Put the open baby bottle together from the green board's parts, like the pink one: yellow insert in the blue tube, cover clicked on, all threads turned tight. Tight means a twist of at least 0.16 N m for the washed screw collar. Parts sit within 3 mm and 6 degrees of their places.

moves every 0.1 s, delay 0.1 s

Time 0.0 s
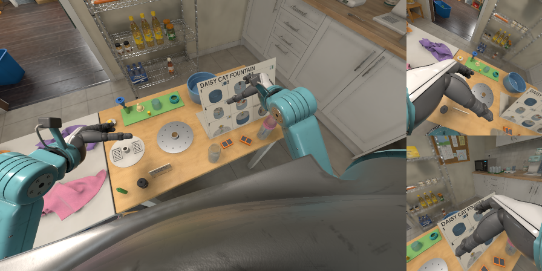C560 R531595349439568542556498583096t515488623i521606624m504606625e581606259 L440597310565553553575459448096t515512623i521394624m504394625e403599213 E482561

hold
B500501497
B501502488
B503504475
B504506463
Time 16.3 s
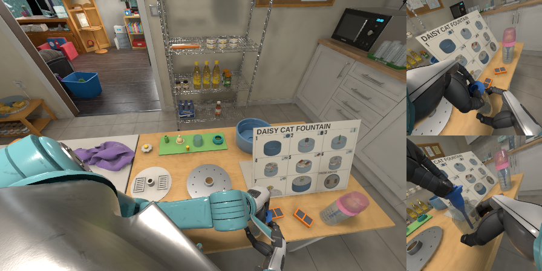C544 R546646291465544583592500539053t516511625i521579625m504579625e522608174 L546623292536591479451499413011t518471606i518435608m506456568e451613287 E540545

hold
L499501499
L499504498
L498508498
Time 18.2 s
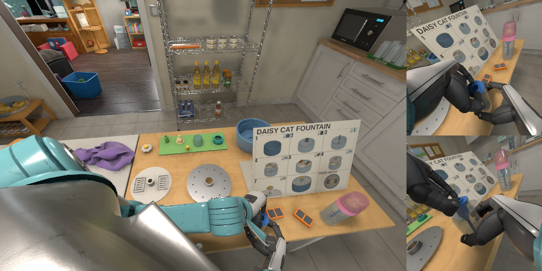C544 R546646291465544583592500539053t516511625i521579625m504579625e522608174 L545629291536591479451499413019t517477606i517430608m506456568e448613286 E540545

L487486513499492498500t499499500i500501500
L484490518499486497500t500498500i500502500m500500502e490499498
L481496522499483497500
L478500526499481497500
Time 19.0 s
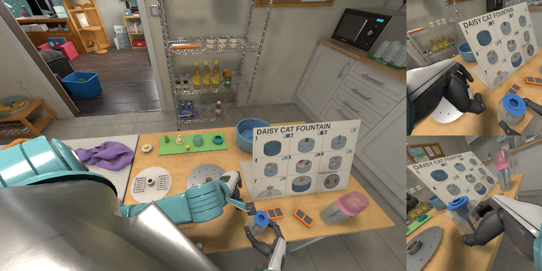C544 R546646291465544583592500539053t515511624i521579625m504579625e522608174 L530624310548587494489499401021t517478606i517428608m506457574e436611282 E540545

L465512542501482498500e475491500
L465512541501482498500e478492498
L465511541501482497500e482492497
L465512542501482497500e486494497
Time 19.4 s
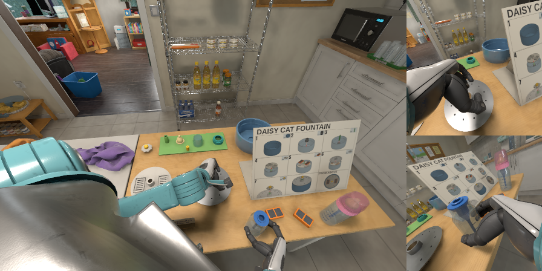C544 R546646291465544583592500539053t515511624i521579625m504579625e523608174 L515628328552585508516500401021t517478606i517428608m506457574e425608282 E540545

L465512542501481498500e490495498
L465512541502481498500e494497499
L465511541502482498500
L465511542502482498500
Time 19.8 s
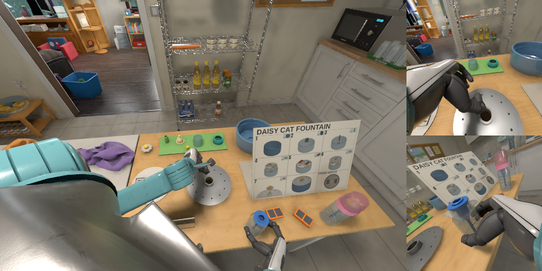C544 R546646291465544583592500539053t515511624i521579625m504579625e522608174 L500633347551583523542500409021t517478606i517428608m506457574e420605282 E540545

L466511542502482498500e504501503
L466512542502482498500e506502506
L468512540502483498500e509503508
L474514534502485499500e511504508
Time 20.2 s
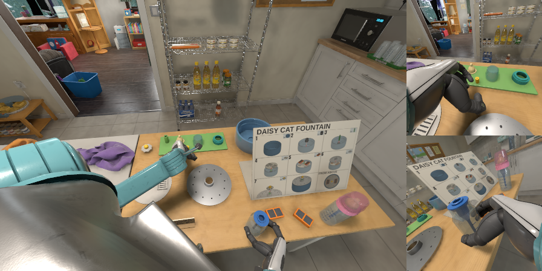C544 R546646291465544583592500539052t515511624i521579625m504579625e522608174 L485638365546580538564500423021t517478606i517428608m506457574e421605283 E540545

L482515527502489499500
L492514517501494500500
L498510508
L501505503500499500500
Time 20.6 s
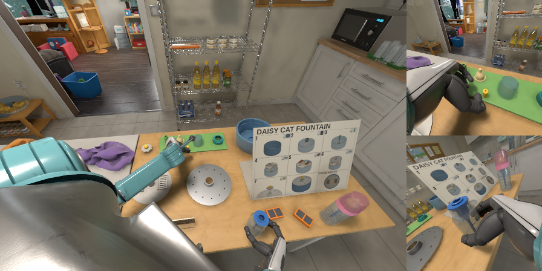C544 R546646291465544583592500539052t515511624i521579625m504579625e522608174 L477644378540579546575500434021t517478607i517428608m506457574e425607286 E540545

Rt501509500
hold
hold
L504506503t500496500i500504500
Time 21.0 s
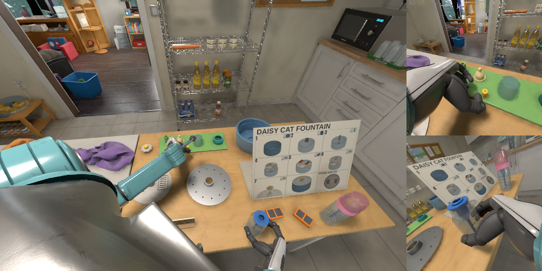C544 R546646291465544583592500539053t515511624i521579625m504579625e522608174 L477646378540579547576500435021t517478606i517428608m506457574e427607286 E540545

L508513507
L511516510t500499500i500501500
L510516510t500499499i500502499m500500499
L508512508t500501500i500503500m500500501
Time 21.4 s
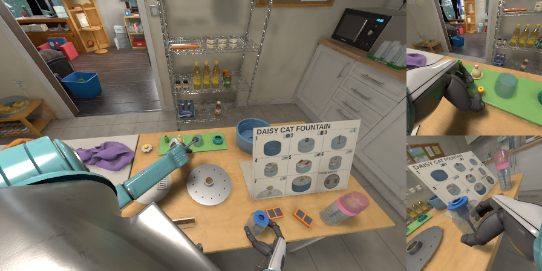C544 R546646291465544583592500539053t516511625i521579625m504579625e522608174 L480650381540579546576500435016t517475607i517431608m506457574e431608288 E540545

L505508505t501497500i501505500
Lt501496500i501505500m500500501
Li501505500
Lt500497500i500505500
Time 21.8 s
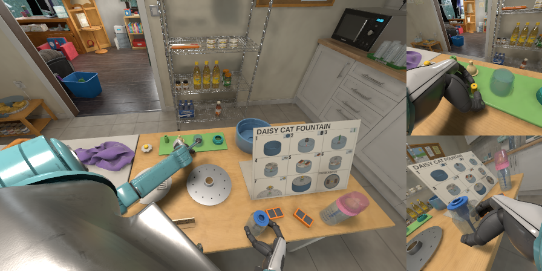C544 R546646291465544583592500539053t516511625i521579625m504579625e522608174 L482654383540579546576500435013t517474606i518435608m506457574e434609290 E540545

Lt500497500i500505500
Li500505500
Lt500497500i501505500
Lt500499500i500501500
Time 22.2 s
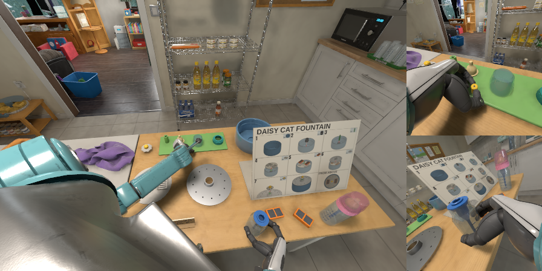C544 R546646291465544583592500539053t516511625i521579625m504579625e522608174 L482654383540579547576500435006t517470606i518440608m506457574e434609290 E540545

Lt500499499i500502498m500500499
L500499500t501496498i501504497m500500497
L501494499t500495497i501506496
L502488497500501500500t500495498m500500497e494498501
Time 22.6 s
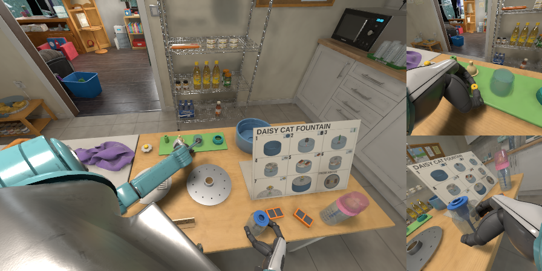C544 R546646291465544583592500539053t516511625i521579625m504579625e522608174 L482654383540579546576500435005t518469606i518441608m506457573e434609290 E540545

L507484489500504500500t500495498i501508497m500500497e491497498
L514482480500506500500m500500497e491498493
L522482470500509500500m500500497e491500488
L527484463500512500500i502508496m500500497e491501486
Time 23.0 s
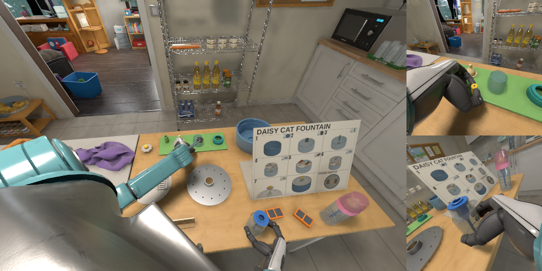C544 R546646291465544583592500539053t516511625i521579625m504579625e523608174 L485648379542579545573500431004t518468606i518441609m506457570e431608288 E540545

L529485459500513500500e492501485
L530485458500513500500m500500497e494500486
L530485458500513500500e496500488
L530485459500514500500i501508495m500500497e498501490
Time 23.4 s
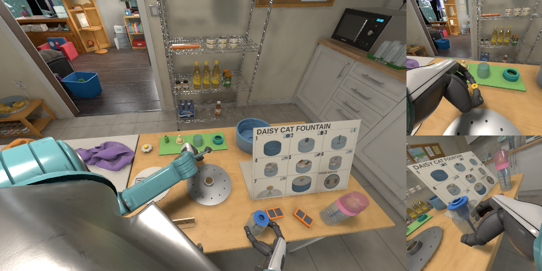C544 R546646291465544583592500539053t516511625i521579625m504579625e522608174 L498640361549579537559500419003t518467606i519441609m506457566e428609282 E540545

L529486459499514499500e500501491
L530485459499513499500e502502492
L530485458500513500500m500499499e505503493
L530485459500514500500e507503493
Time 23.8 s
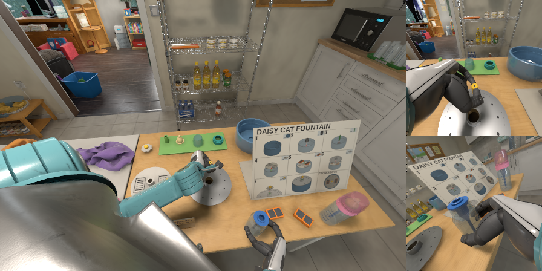C544 R546646291465544583592500539053t516511625i521579625m504579625e523608174 L510634343556579526542500409003t518467606i519441609m506456564e428609278 E540545

L530485459500514500500e510504494
L530485459500513499500e513504494
L530485459499513499500e515505494
L530485459499514500500e517505494
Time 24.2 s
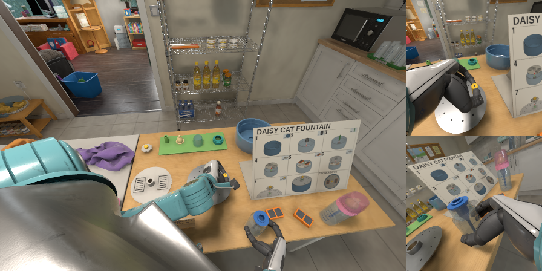C544 R546646291465544583592500539053t516511625i521579625m504579625e522608174 L523627325560579515524500403004t518467606i519441609m506456563e432611275 E540545

L529486460500514500500e518505496
L528487462500514500500e517504497
L525490467499516500500e513502502
L522493471499517499500e508501507
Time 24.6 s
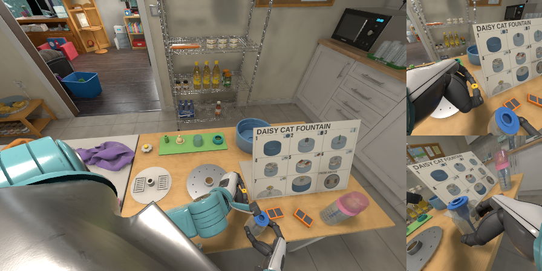C544 R546646291465544583592500539053t516511625i521579625m504579625e522608174 L536621307561579502504500400004t518467606i519441609m506456563e440613273 E540545

L518497475500518499500
L516499478500518500500
L512502483499514500500
L509505488499510500500
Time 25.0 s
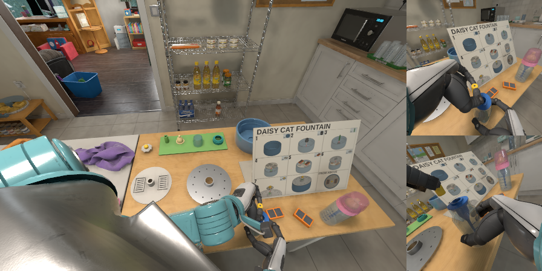C544 R546646291465544583592500539053t516511625i521579625m504579625e522608174 L544620295560579486478500402004t518467606i519441609m506456563e443613277 E540545

L505506494500506500500
L502505498
L500503500
hold
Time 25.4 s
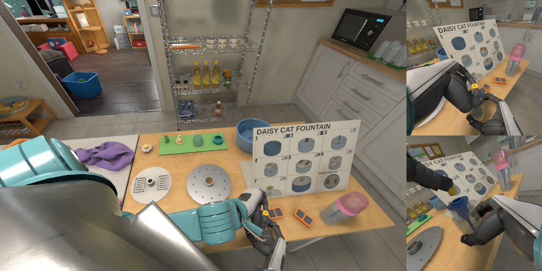C544 R546646291465544583592500539053t516511625i521579625m504579625e522608174 L547622291558579481468500405004t519467606i519441609m506456563e443613278 E540545

hold
Rt499509499m501496499 L499503500
L499506500
L499509500
